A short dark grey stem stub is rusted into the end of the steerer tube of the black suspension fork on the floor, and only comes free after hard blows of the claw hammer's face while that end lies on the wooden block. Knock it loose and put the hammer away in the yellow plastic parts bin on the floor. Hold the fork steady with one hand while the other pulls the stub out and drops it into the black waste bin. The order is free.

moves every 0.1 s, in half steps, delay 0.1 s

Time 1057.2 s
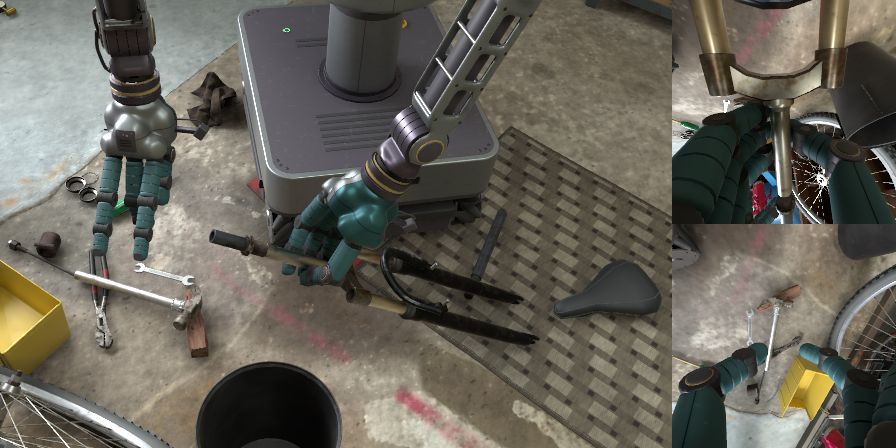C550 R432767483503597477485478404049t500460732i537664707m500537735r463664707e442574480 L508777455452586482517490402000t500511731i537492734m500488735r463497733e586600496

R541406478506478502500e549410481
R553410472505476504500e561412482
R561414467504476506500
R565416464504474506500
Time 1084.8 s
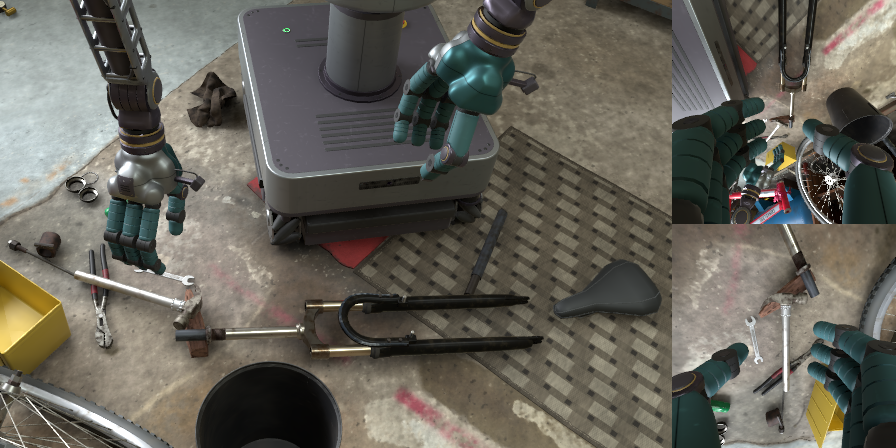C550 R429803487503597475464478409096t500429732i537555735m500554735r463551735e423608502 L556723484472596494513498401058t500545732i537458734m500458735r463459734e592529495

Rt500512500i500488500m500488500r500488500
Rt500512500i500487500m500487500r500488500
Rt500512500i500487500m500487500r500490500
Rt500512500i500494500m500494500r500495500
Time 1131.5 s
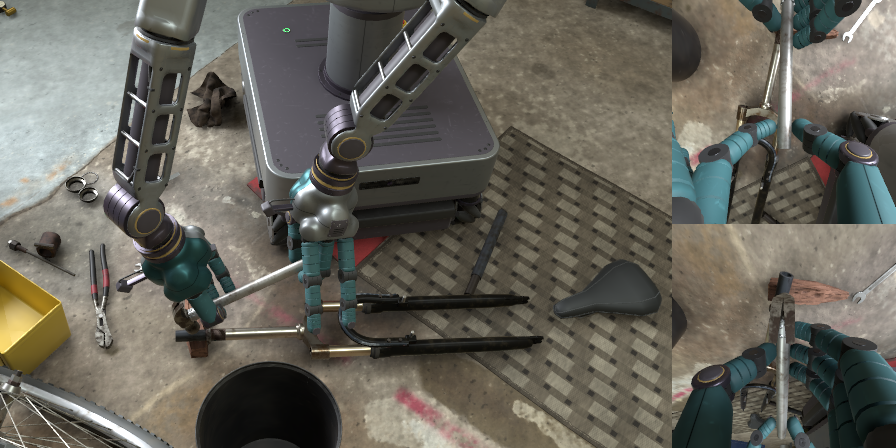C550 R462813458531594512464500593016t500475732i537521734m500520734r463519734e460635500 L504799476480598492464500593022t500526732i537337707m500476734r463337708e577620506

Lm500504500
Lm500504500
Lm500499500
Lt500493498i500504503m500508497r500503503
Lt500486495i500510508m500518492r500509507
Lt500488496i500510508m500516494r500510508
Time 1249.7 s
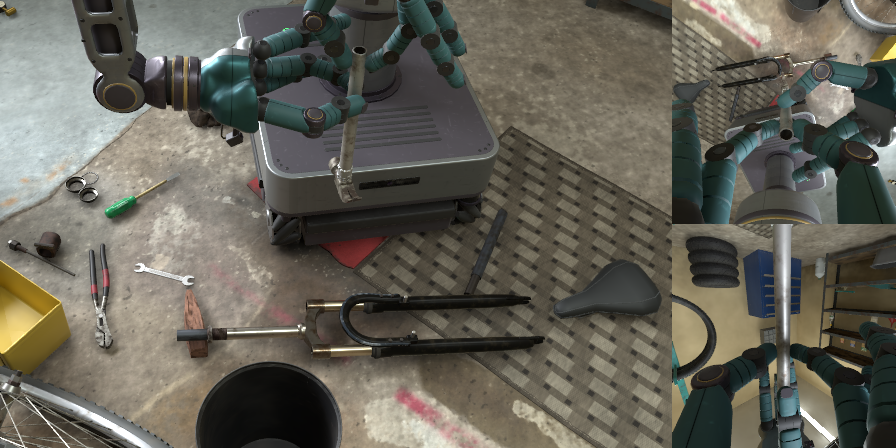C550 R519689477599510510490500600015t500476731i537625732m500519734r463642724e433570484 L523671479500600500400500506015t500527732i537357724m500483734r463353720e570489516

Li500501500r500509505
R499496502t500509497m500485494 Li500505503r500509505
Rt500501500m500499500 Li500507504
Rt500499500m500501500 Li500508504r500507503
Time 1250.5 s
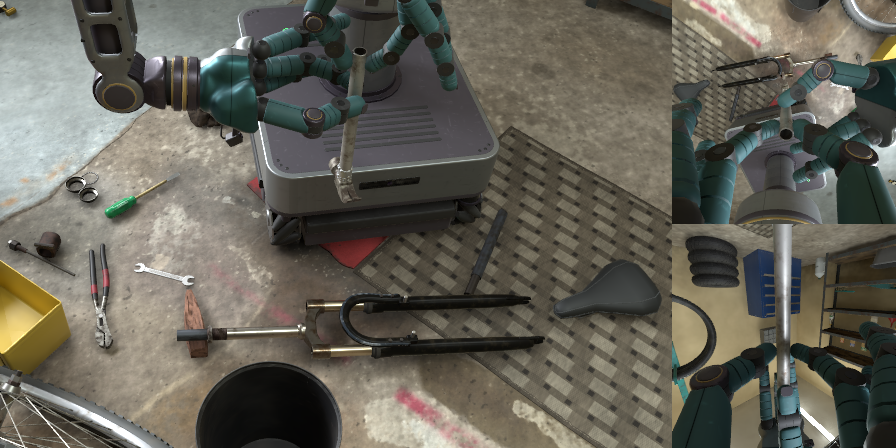C550 R519689477599509510490500600020t500473732i537625732m500522735r463642724e433570484 L523671479500600500400500506015t500527732i537367728m500483734r463370730e570489515

Rt500485500i500525486m500515500r500515489
Rt500487501i500526485m500514500r500516488 Li500504501
Rt500493501i500521485m500508500r500511491
Ri500515488m500503500r500508493
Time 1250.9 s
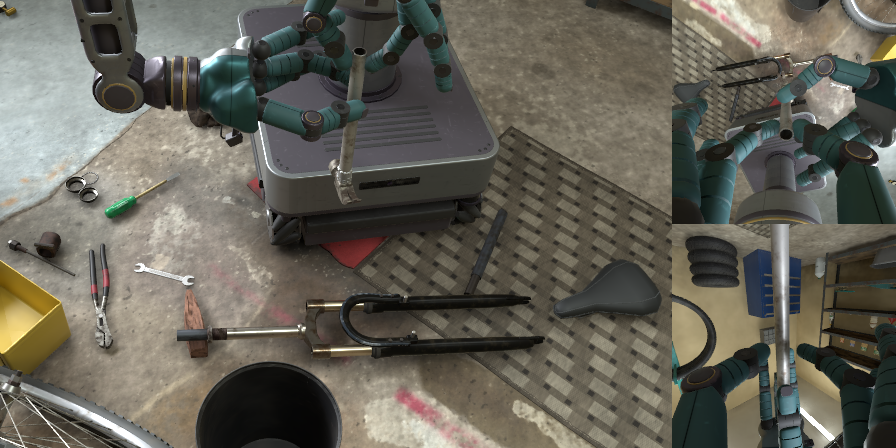C550 R519689477599509510490500600045t500461731i537647720m500535734r463655715e433570484 L523671479500600500400500506015t500527732i537374731m500483734r463376732e570489515

Ri500507494r500506494
Ri500511490
Ri500506494r500506494
Ri500506494r500504496
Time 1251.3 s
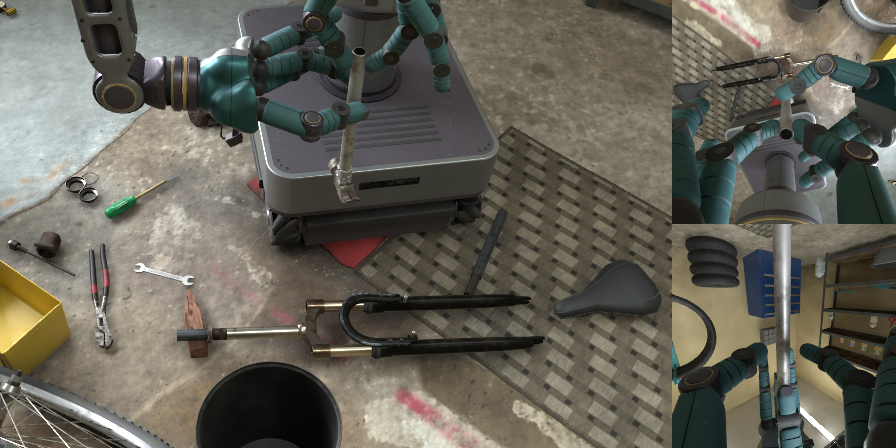C550 R519689477599509510490500600050t500459732i537658712m500538734r463658712e433570484 L523671479500600500400500506015t500527732i537376732m500483734r463376732e570489515

Ri500506494r500504496
Ri500507494
R502498501t500498500m500503500r500504496 L501492503500502500500
R502504501t500492500i500506494m500508500r500504496 L501492503500506500500
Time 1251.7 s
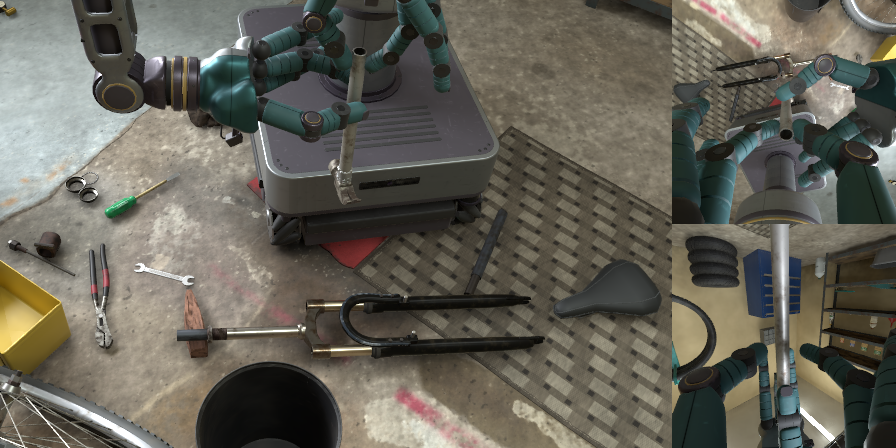C550 R519689477599509510490500600050t500459732i537659711m500538734r463656714e433570484 L523671479500600500400500506015t500527732i537376732m500483734r463376732e570489515

R499512502t500490500i500502498m500510500r500504497 L502492501500512500500
R497518501i500501499 L502494501500522500500
R496522500501500498500i500504496 L502494501500530500500
R497526501r500506494 L501494503500536500500
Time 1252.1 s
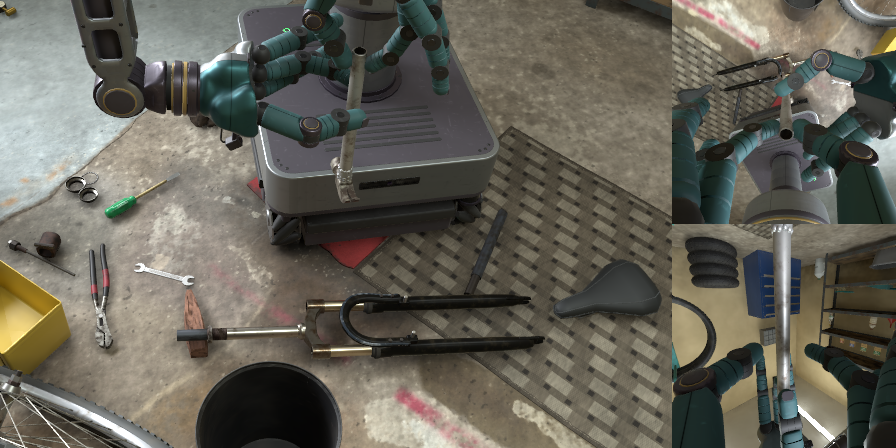C550 R519692477599509510490500600067t500451732i537661710m500547735r463656714e434573484 L523671479500600500401500514015t500527732i537376732m500483734r463376732e571490515

R497532503499500497500i500504496r500506494 L501494503499538502500
R495534502499502497500i500505496r500506494 L501494503499538502500e522512489
R493538501500502496500r500504497 L502494501502538501500
R493538501i500503497 L500492500502538501500
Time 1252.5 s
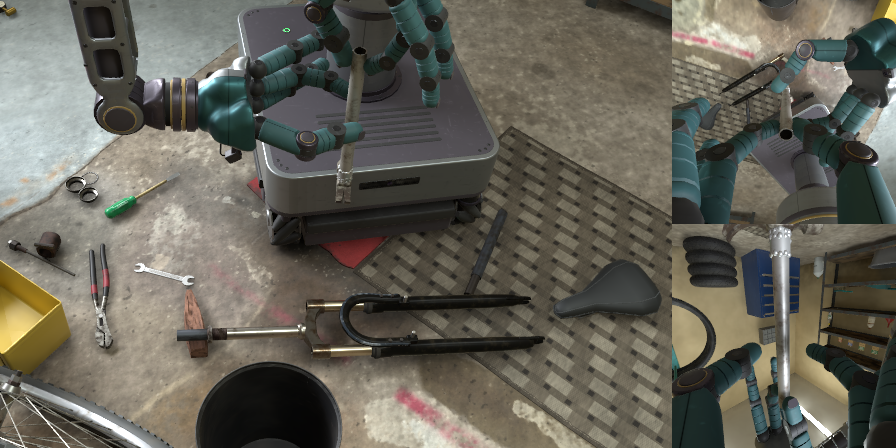C550 R518699477599507511489500599070t500449732i537662709m500548735r463657713e434582486 L523671479500600499408500540015t500527732i537376732m500483734r463376732e575491513

R494538500499502497500r500506494 L502492501500538500500e522514489
R496536500501502498500r500505495 L501494503500538500500e517512490
R495536502501502498500 L499494502500538500500
R496532500 L500494500502536501500
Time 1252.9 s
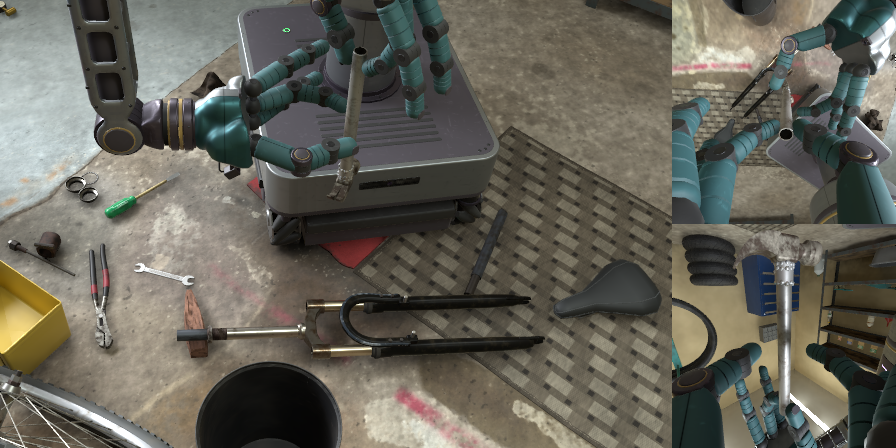C550 R516707477599504511489500599070t500449732i537665706m500548735r463662709e434594488 L523671479500600499423501564015t500527732i537376732m500483734r463376732e579493512

R497528501498502499500 L502494501502536501500
R497526501498502499500 L501492503500538500500e519514490
R497524503501502498500 L501492503500538500500e516512493
R495522502 L499492502500538500500e516512492
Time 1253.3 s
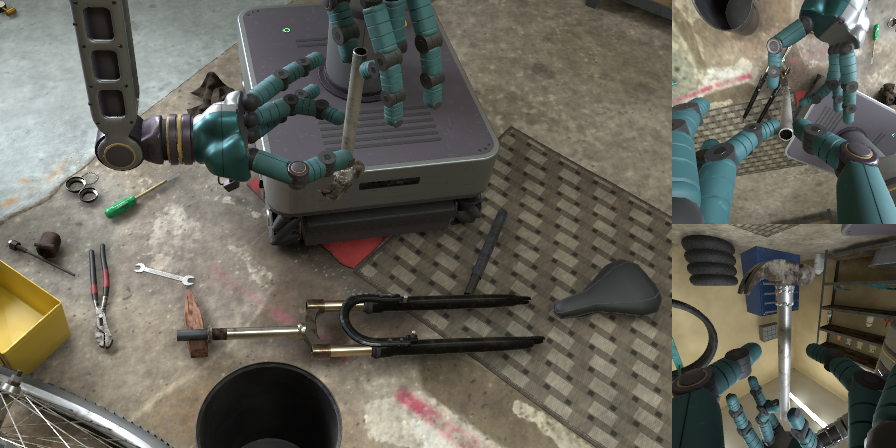C550 R515714476599502511489500599070t500449732i537665706m500548735r463664707e435602491 L523671478500600500444500583015t500527732i537376732m500483734r463376732e583495510

R497520501500502500500 L502494501500538500500e520516489
R498516499 L501494503502538501500
R499514502500502500500 L501494503502538501500
R499512502 L501494503500536500500
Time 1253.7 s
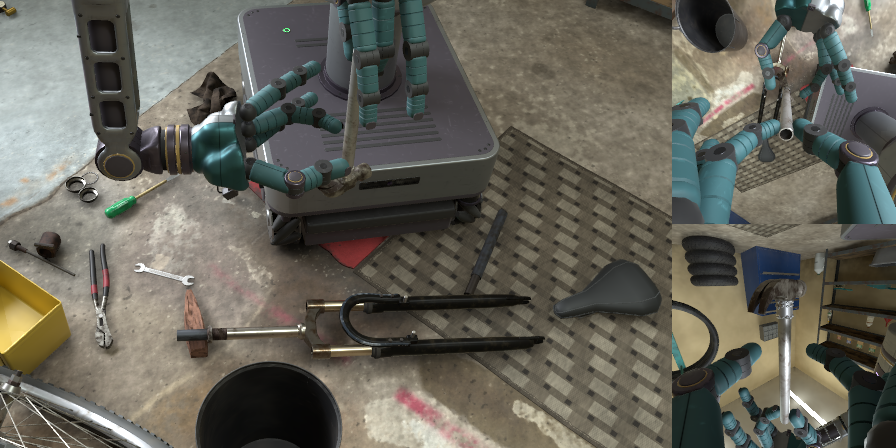C550 R514718476599501511489500599070t500449732i537665706m500548735r463664707e436609494 L522671478500600500469500595015t500527732i537376732m500483734r463376732e587497509

R499510502500502500500 L501494503500536500500
R498506499498502499500 L501494503500534500500e509512493
R499504502 L502494501500530500500
L499494502500520500500
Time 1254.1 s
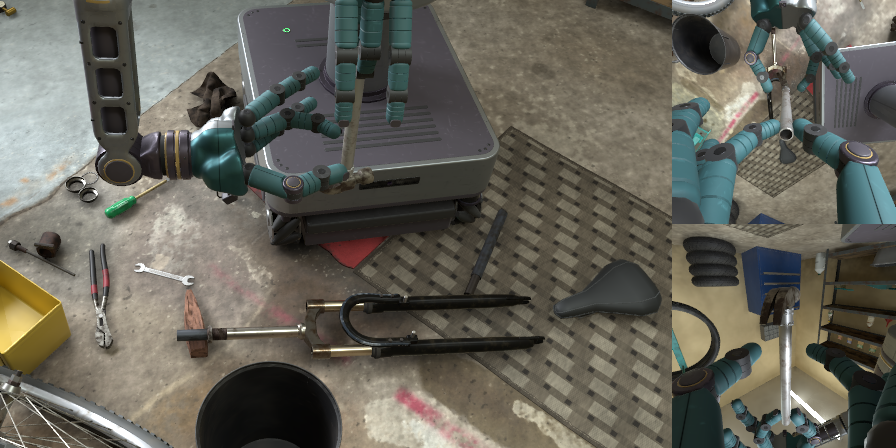C550 R514721476599500510490500599070t500449732i537665706m500548735r463664707e436613495 L522671478500600500495500600015t500527732i537376732m500483734r463376732e590500507

L501494503500512500500
hold
L501492503
hold
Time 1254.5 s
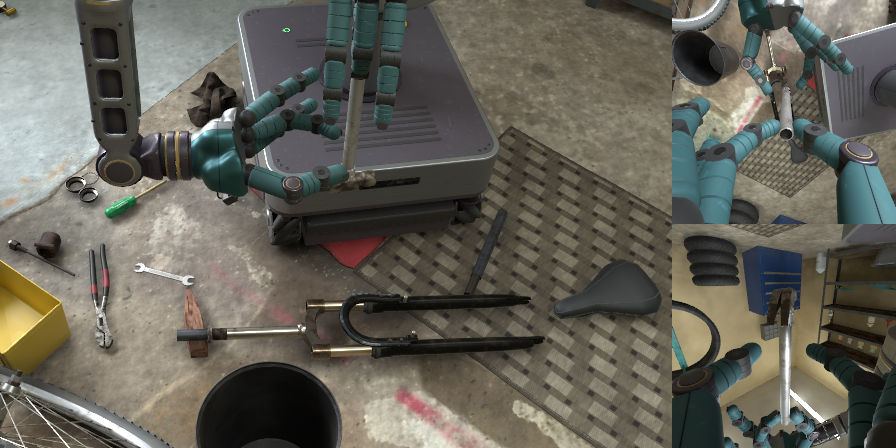C550 R514721476600500510490500600070t500449732i537665706m500548735r463664707e436613496 L522671478500600500506500600015t500527732i537376732m500483734r463376732e591500507

hold
hold
hold
L501490503
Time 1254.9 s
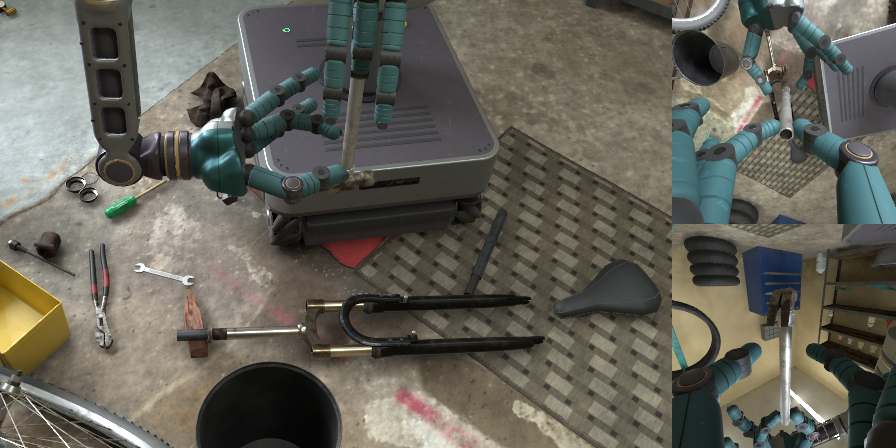C550 R514721476600500510490500600070t500449732i537665706m500548735r463664707e436613496 L522671478500600500506500600015t500527732i537376732m500483734r463376732e591500507

hold
hold
hold
Ri500499501
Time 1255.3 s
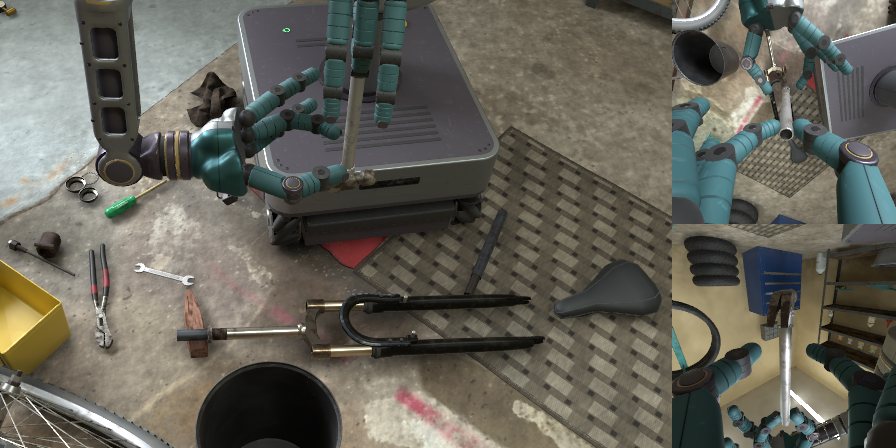C550 R514721476600500510490500600070t500449732i537665706m500548735r463664707e436613496 L522671479500600500506500600015t500527732i537376732m500483734r463376732e591500507

Rt500490503i500493506m500510503r500494505
Rt500470506i500479516m500528505r500479516
Rt500446504i500463524m500554503r500471521
Rt500442497i500468520m500557497r500469519
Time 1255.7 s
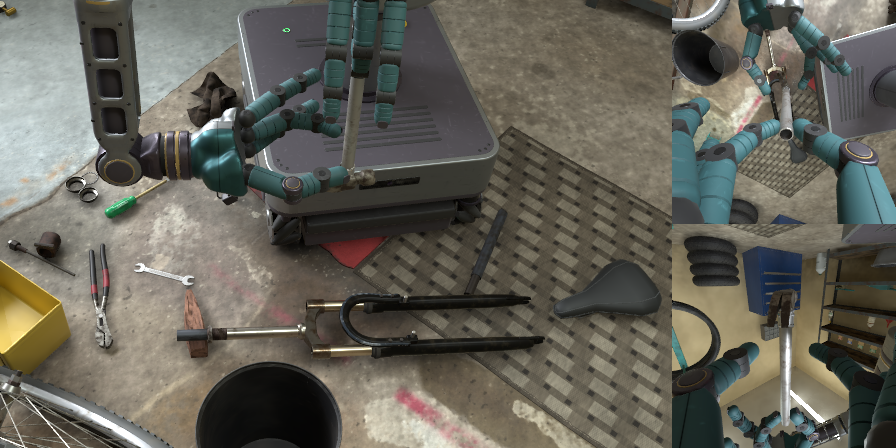C550 R514721476600500510490500600090t500440735i537657712m500558738r463657712e436613496 L522671479500600500506500600015t500527732i537376732m500483734r463376732e591500507

Ri500474513r500474514
Rt500478494i500484506m500520495r500481508
Rt500494498r500488504
Rt500496499r500494502
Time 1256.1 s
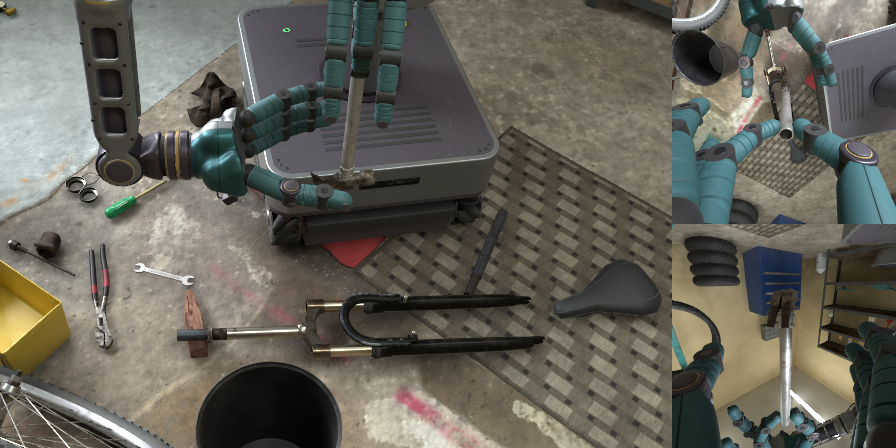C550 R514721476600500510490500600200t500385733i537621733m500614735r463623733e436613496 L522671479500600500506500600015t500527732i537376732m500483734r463376732e591500507

Rt500496499
Rt500505499i500496500m500496500r500496500
Rt500511499i500490500m500490500r500490500
Ri500488500m500488500r500488500
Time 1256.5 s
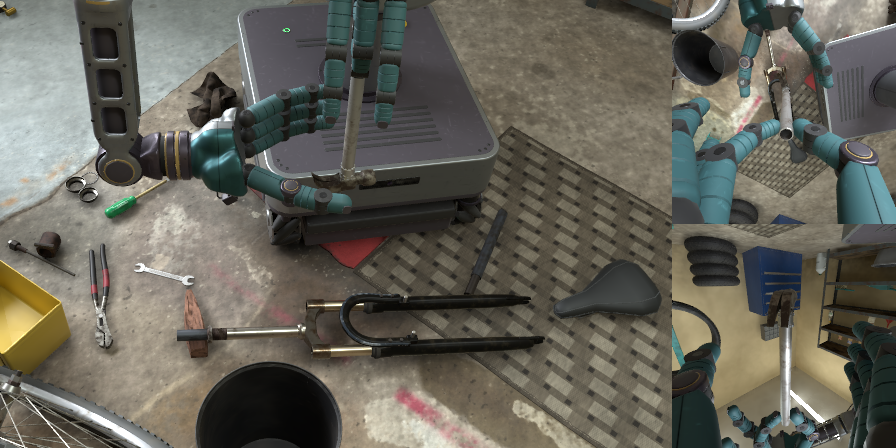C550 R514721476600500510490500600202t500383733i537616734m500616735r463616735e436613496 L522671479500600500506500600015t500527732i537376732m500483734r463376732e591500507

Rt500508499i500488500m500489500r500489500
Rt500506500i500488500m500489500r500489500
Rt500506500i500488500m500489500r500489500
Rt500506500i500488500m500489500r500489500
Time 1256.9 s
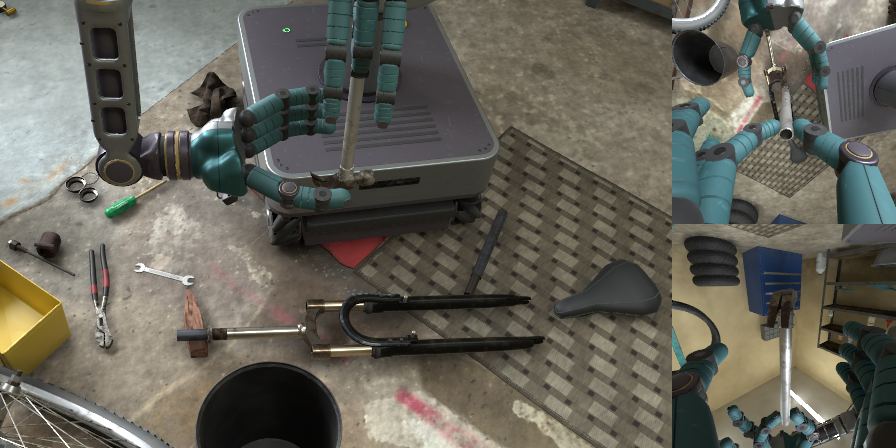C550 R514721476600500510490500600177t500395732i537600735m500601735r463601735e436613496 L522671479500600500506500600015t500527732i537376732m500483734r463376732e591500507

Rt500507500i500488500m500489500r500489500
Rt500507500i500488500m500489500r500489500
Rt500508500i500488500m500489500r500489500
Rt500509500i500488500m500488500r500489500
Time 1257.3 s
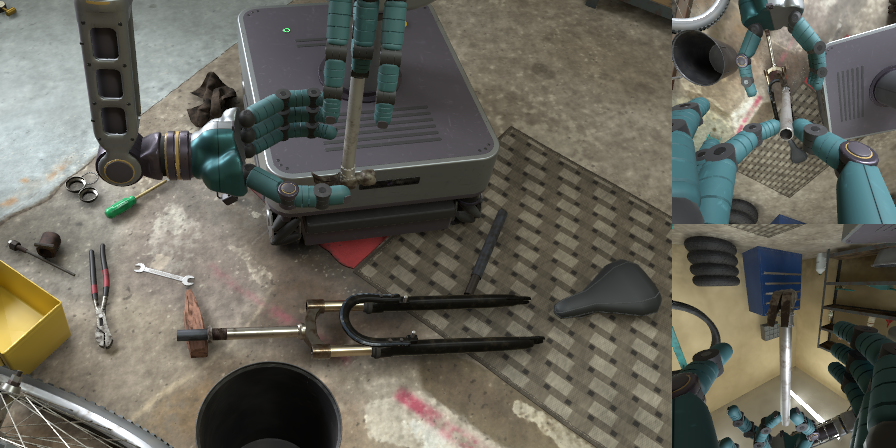C550 R514721476600500510490500600156t500403732i537585735m500587735r463587735e436613496 L522671479500600500506500600015t500527732i537376732m500483734r463376732e591500507

Rt500509500i500488500m500488500r500488500
Rt500510500i500488500m500488500r500488500
Rt500510500i500488500m500488500r500488500
Rt500511500i500488500m500488500r500488500
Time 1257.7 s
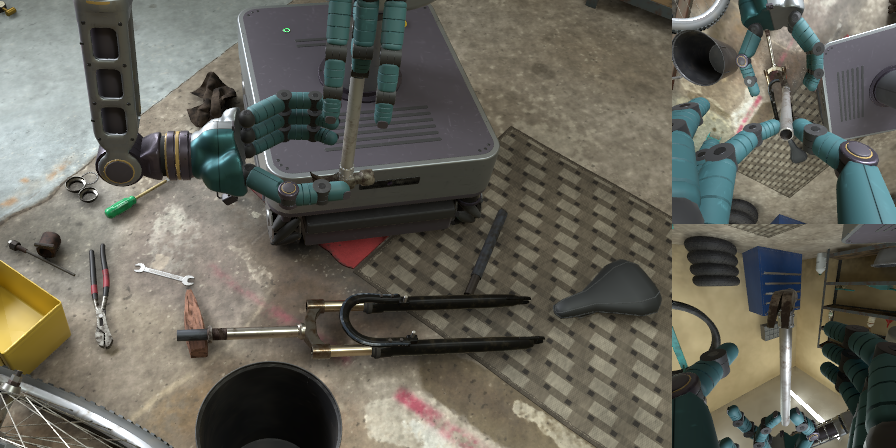C550 R514721476600500510490500600132t500413732i537571734m500573735r463573735e436613496 L522671479500600500506500600015t500527732i537376732m500483734r463376732e591500507

Rt500511500i500488500m500488500r500488500
Rt500511500i500488500m500488500r500488500
Rt500511500i500488500m500488500r500488500
Rt500511500i500488500m500488500r500488500
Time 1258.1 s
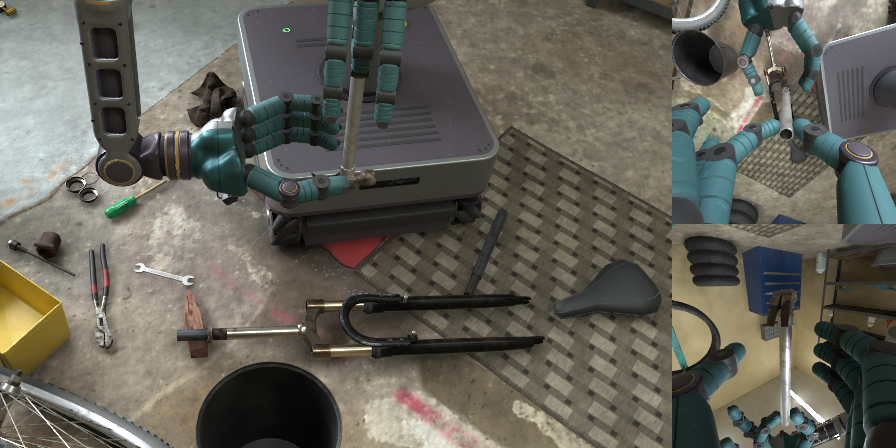C550 R514721476600500510490500600106t500425732i537556735m500558735r463559735e436613496 L522671479500600500506500600015t500527732i537376732m500483734r463376732e591500507

Rt500511500i500488500m500488500r500488500
Rt500511500i500488500m500488500r500488500
Rt500512500i500488500m500488500r500487500
Rt500512500i500495500m500490500r500489500
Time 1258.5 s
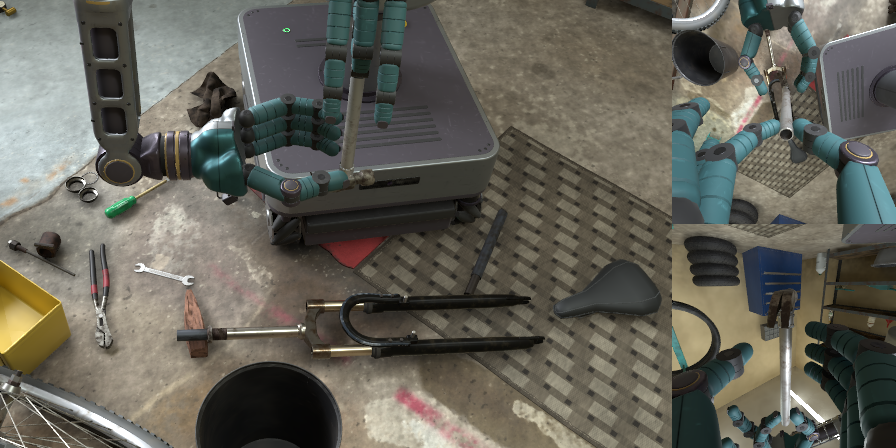C550 R514721476600500510490500600079t500437732i537542735m500544735r463545735e436613496 L522671479500600500506500600015t500527732i537376732m500483734r463376732e591500507

Rt500512500i500495500m500495500r500494500
Rt500513500m500496500r500496500
Rt500513499m500498500
Rt500513499
